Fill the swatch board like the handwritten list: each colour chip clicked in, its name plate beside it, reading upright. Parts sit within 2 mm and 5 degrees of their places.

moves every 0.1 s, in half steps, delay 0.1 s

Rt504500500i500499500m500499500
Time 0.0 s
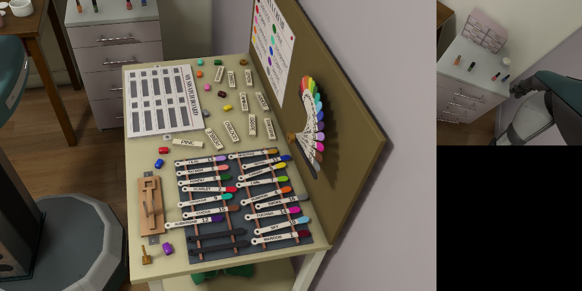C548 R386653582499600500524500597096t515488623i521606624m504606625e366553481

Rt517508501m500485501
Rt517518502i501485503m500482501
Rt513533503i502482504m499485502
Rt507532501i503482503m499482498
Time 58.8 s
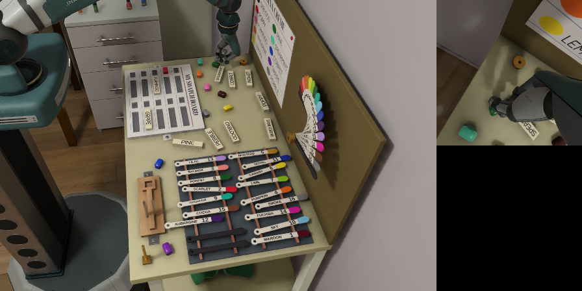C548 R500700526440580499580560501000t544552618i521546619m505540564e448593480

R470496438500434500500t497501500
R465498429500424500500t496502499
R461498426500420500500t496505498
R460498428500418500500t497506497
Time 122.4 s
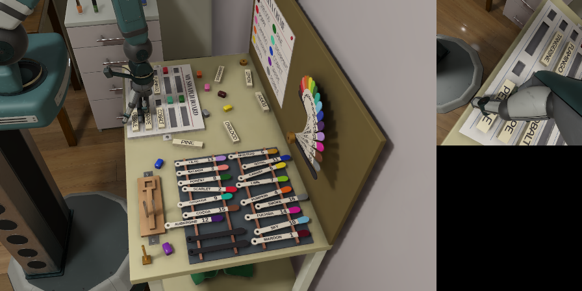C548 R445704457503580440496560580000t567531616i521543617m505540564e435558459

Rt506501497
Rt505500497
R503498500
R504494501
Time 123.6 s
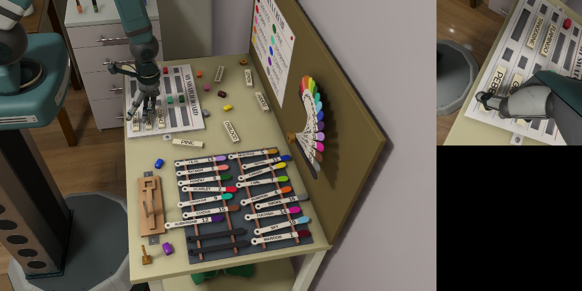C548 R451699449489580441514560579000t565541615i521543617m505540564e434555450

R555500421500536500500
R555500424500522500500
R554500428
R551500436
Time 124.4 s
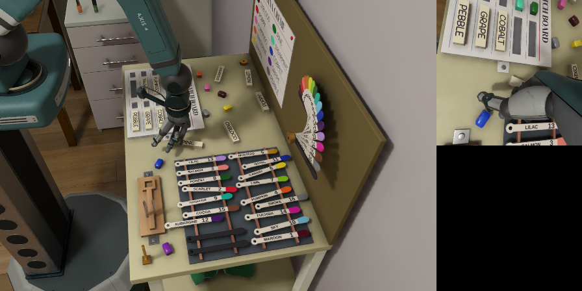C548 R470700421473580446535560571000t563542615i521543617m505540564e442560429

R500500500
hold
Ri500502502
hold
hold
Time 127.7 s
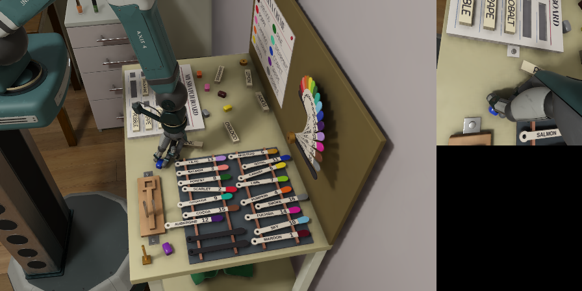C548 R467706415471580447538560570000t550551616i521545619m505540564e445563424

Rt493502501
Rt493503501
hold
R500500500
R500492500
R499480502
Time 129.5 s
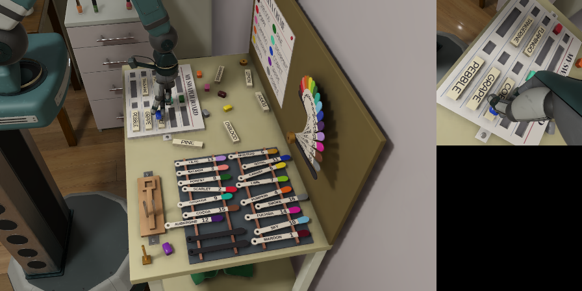C548 R462697460503580440497560580000t549551616i520545620m505540564e434556453

R488500590
R489504575
R494512549500500500500
R497520526
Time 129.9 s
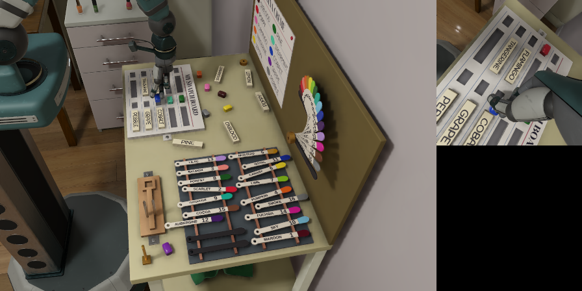C548 R460698479502580440496560580000t549551616i520545620m505540564e431559466

R500524510
R500522503
R500512500
hold
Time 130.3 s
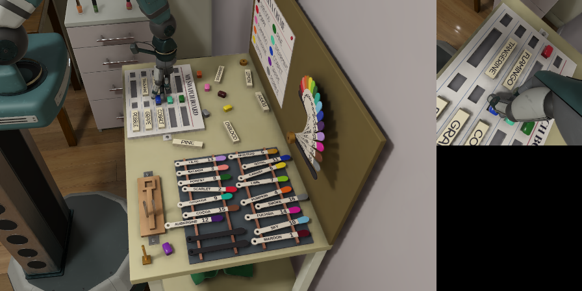C548 R460702480502580440496560580000t549551616i520545620m505540564e433562468

R498500499
hold
hold
R501504498
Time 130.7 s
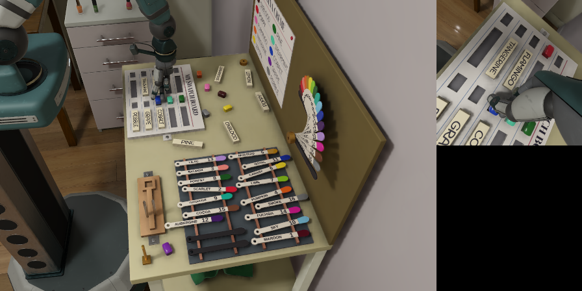C548 R460702480503580440497560580000t549551616i520545620m505540564e433562468

R501506498
R501508498
R500508500
R500508500
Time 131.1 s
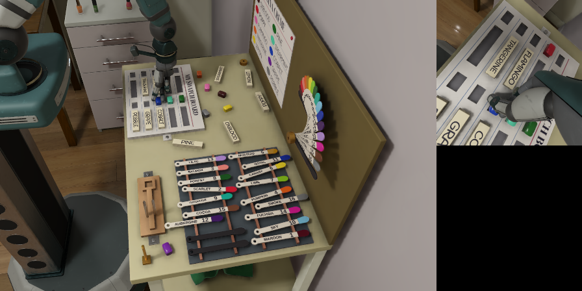C548 R460703480503580440497560580000t549551616i520545620m505540564e434563469

R500508500
R500506497
R498504496
hold
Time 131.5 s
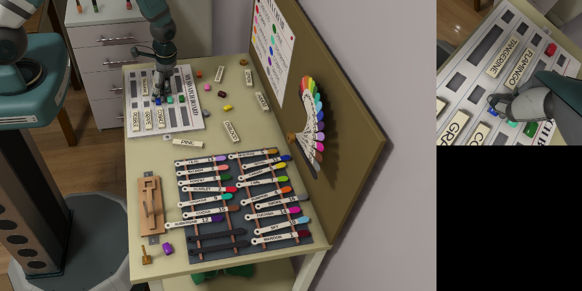C548 R460704480503580440497560580000t549551616i520544619m505540564e435563469

R497504495
R498506496
R500506497
Rt492501501
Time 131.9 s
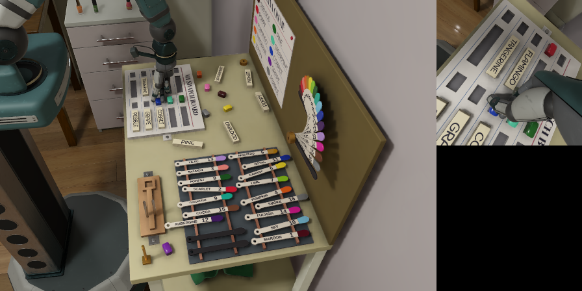C548 R460704480502580440497560580000t549551616i520544619m505540564e434563469

Rt492501502
Rt493501501i500502501
Rt494502501
Rt503490503i500501500
Rt503489503i501500500
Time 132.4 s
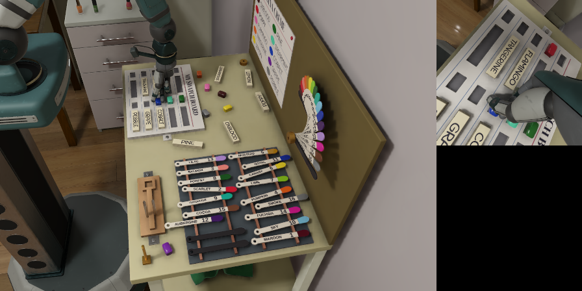C548 R460704480502580440497560580000t549550616i520543619m505540564e435564469

R500504497t502489504
Rt504489502i500501500
Rt506489500
Rt508491499i500501501
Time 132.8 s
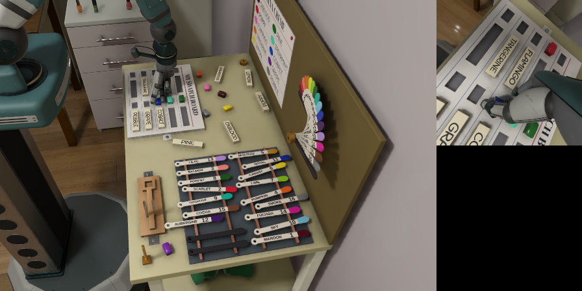C548 R460704480502580440497560580000t553538620i521542618m505540564e435564469

Rt508496498i500501501
Rt508499497
Rt508500497
Rt508500496
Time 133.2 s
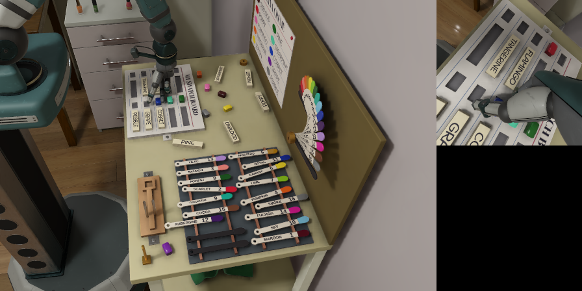C548 R460704480503580440497560580000t563530618i520542618m505540564e435564469

Rt508501496
Rt507501496
Rt506501496
hold
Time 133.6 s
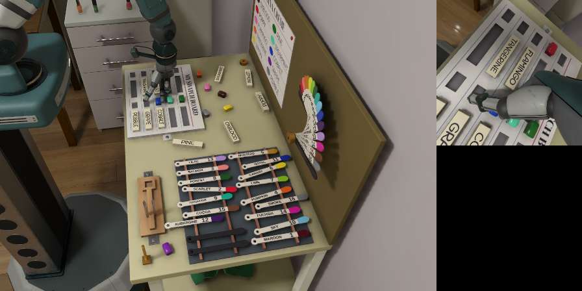C548 R460704480503580440497560580000t574531612i520542618m505540564e435564469

R501500498
R506496499
R506490499
R504482501500502500500t498502501
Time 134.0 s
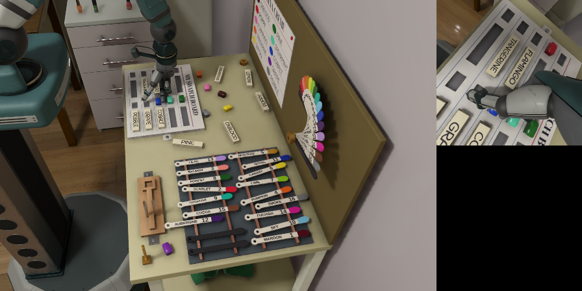C548 R460704480502580440497560580000t577531610i520543619m505540564e435563469

R506478505500504500500t492506503
R517478511500508500500t490508503
R540486527500518500500t491508503
R560494540500526500500t494506501
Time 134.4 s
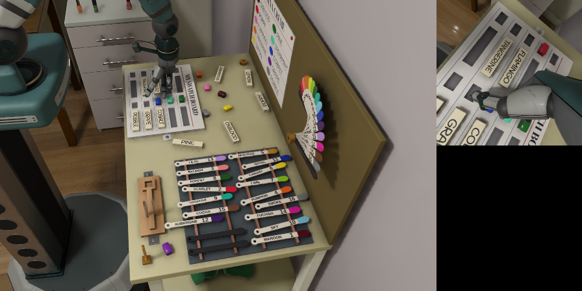C548 R463699481500580440500560580000t568537613i520543619m505540564e434562468

R579500552500530500500
R588502559500530500500t498502500
R592500565500528500500
R592500565501524498500
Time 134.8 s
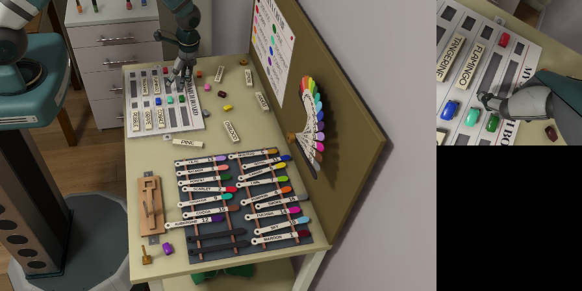C548 R479699493486580441517561578000t564542614i520543619m505540564e441572471

R592500565501514498500
R590500566
R586502565
R578502559501500498500
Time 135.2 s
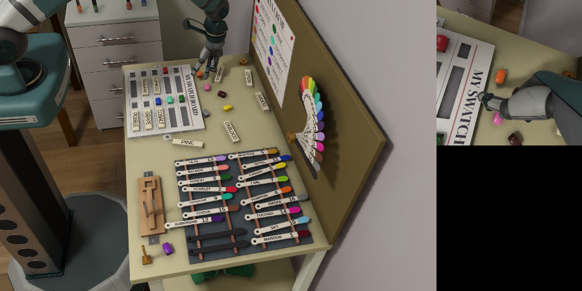C548 R496699505481579442524561576000t563542614i520543619m505540564e446583475

R559502544
R537502527
R517500514
hold
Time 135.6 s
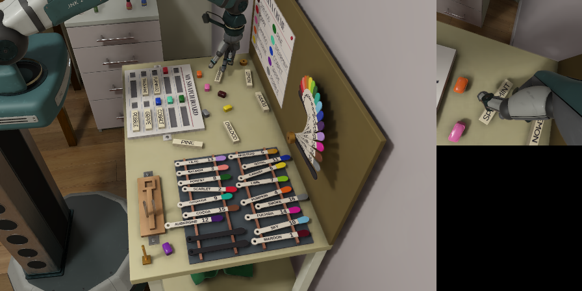C548 R509700515481580442524561576000t563542614i520543619m505540564e450598479

hold
hold
Ri500502501
hold
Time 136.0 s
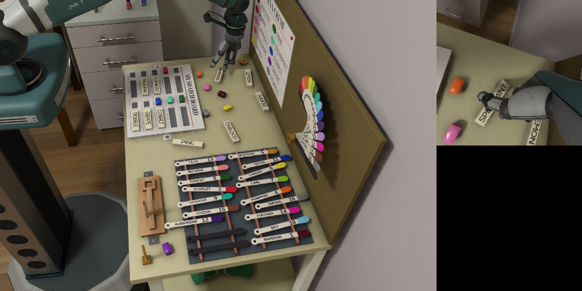C548 R509700515482580443524560576000t563542614i520545620m505540564e450599479

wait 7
R500508500t500499500
R500516500
R500522500
R500526500
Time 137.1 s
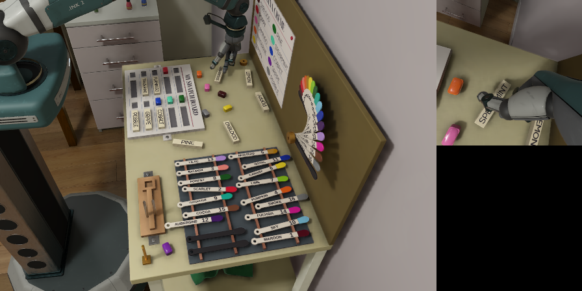C548 R509703515482580443524560576000t563541614i520545620m505540564e451601479

R498524499
R500516500
R500508500
hold
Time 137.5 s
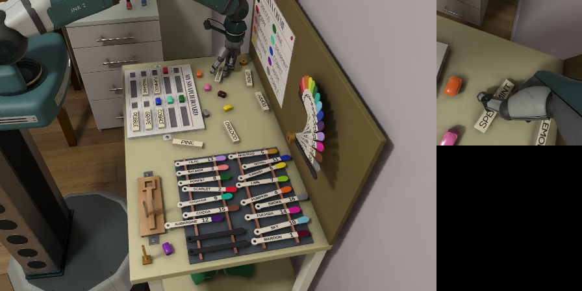C548 R509706515482580443524560576000t563541614i520545620m505540564e451604479

hold
hold
Rt492508501
Rt491509500
Rt491509500
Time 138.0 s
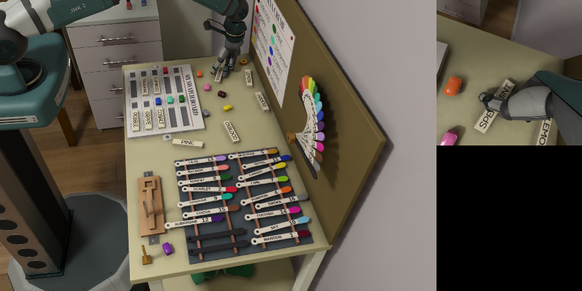C548 R509706515482580443524560576000t557547615i520545620m505540564e451603479

Rt492507500
Rt492507500
Rt492507500
hold
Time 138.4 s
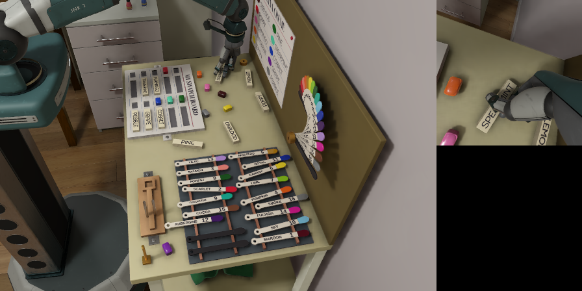C548 R509706515482580443524560576000t552551616i520546620m505540564e451603479

Rt493505500i500499499
Rt494503501i500498499
Rt495501501
Rt495498502i500497498
hold
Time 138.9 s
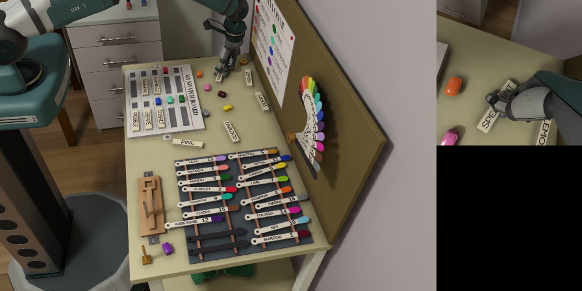C548 R509706515482580443524560576000t551550616i520545619m505540564e451603479

R501500498
R501490498
R501480498
R498468496500504500500
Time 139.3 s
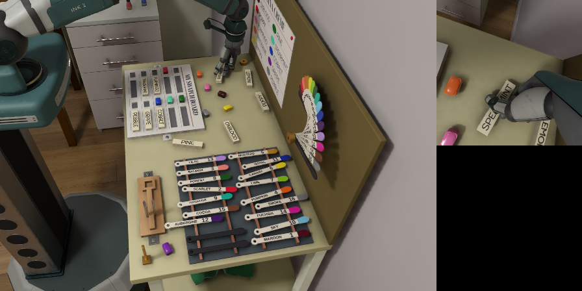C548 R509704515482580443524560576000t551549617i520543618m505540564e451602479

R495460493500508500500
R490464484500518500500
R485472473500530500500
R479486463500542500500
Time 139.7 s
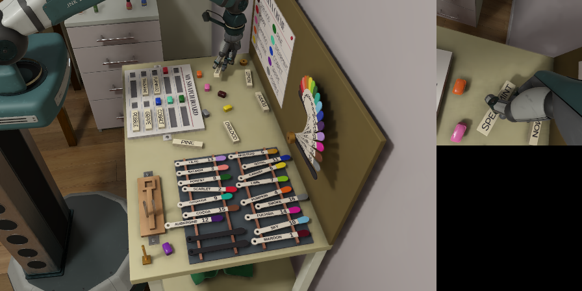C548 R507697512474580446534560572000t551549617i520543618m505540564e450593477

R473494453500554500500
R463498443499566502500
R458498437499574502500
R455500434500578500500
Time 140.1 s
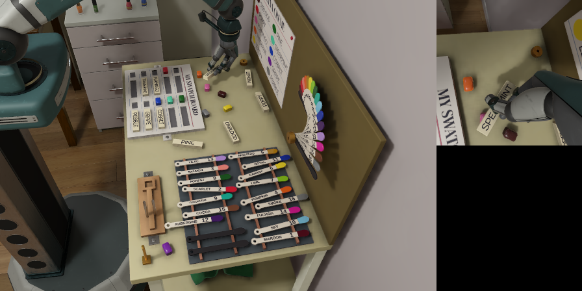C548 R500697503455580459559560554000t551549617i520543618m505540564e449585472

R452500434500578500500
R451500436500578500500
R450498438500578500500
R449500442499580502500
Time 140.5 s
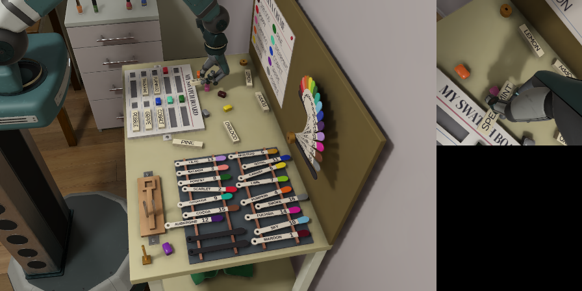C548 R488697489440580495580560507000t551549617i520543618m505540564e444570462

R448500443499580502500
R449500445500580500500
R450498448500580500500
R451498449499578502500
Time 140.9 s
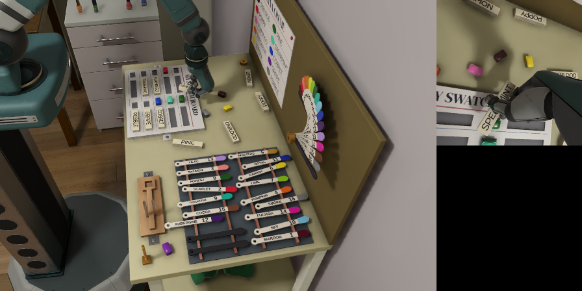C548 R479697480446580525573560467000t551549617i520543618m505540564e441564457

R450500450499578502500
R452502452500578500500
R453500456500576500500
R460500461499570502500
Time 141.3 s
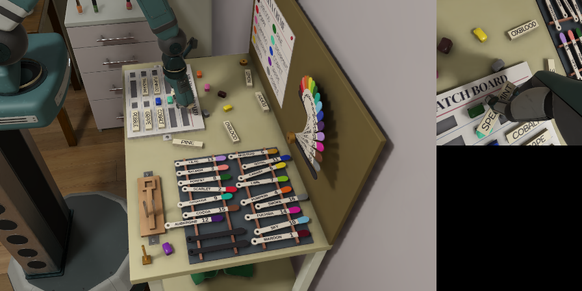C548 R468697469471580553539560430000t551549617i520543618m505540564e436556450

R466500468499560502500
R474500475500548500500
R481502482500536500500
R489510489500524500500
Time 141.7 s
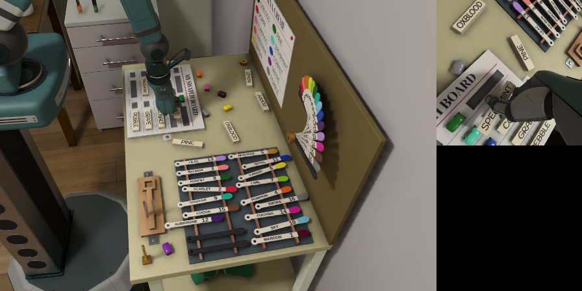C548 R464697464491580560513560421000t551548617i520543618m505540564e434554448

R494520495499512502500t494505500i501503502
R497524498i501504502
R498522499500502500500t494506500i501504502
R500512500i500503502
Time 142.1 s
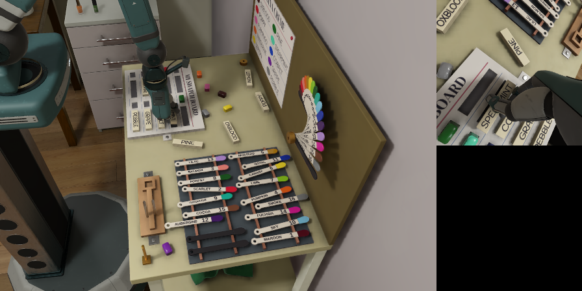C548 R462701463495580560506560420000t551550616i521545619m505540564e436556448

Rt494502501
R500500500t494499502
hold
hold
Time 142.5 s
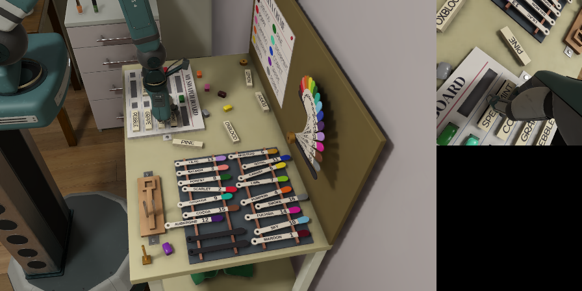C548 R462702463496580560505560420000t551550616i520547621m505540564e437557448

R498504499
R498510499
R498512499500502500500
R501508498
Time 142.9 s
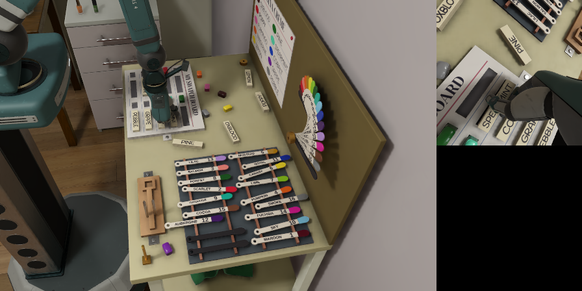C548 R462703463496580560505560420000t551549617i520546620m505540564e439558449

R500506500
hold
R502504501
R502504504
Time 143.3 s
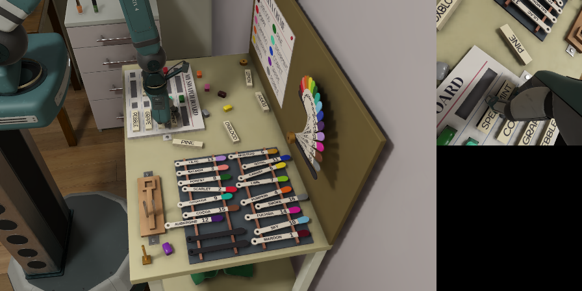C548 R462704463496580560505560420000t551549617i520545619m505540564e439559449

R502504504
R502504504
R502502501
R500502500
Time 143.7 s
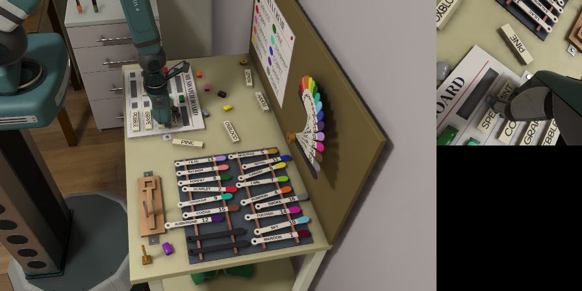C548 R463704463497580560505560420000t551549617i520545620m505540564e439559449

hold
hold
Rt505489502i500500499
Rt503489503i500500499
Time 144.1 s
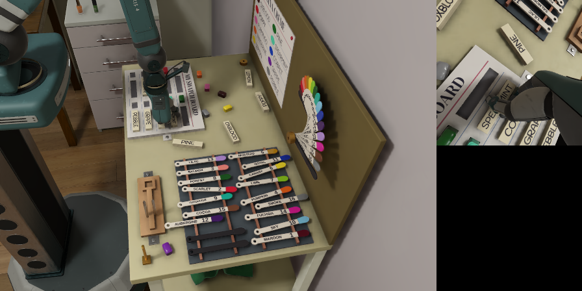C548 R463704463497580560505560420000t552548617i520545619m505540564e439559449

R500500500t502489503i500500501
Rt504488501i500501501
Rt506490500
Rt506494499
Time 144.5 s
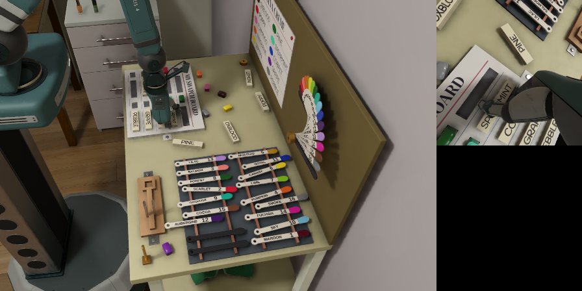C548 R462704463496580560505560420000t556534620i520545620m505540564e439559449

Rt506498498
Rt507499497
Rt508500497
Rt508501496
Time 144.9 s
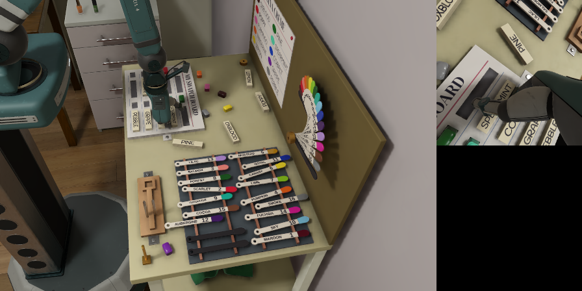C548 R463704463496580560505560420000t565530617i520545619m505540564e439559449

Rt507500496
Rt506500497
hold
R498500499
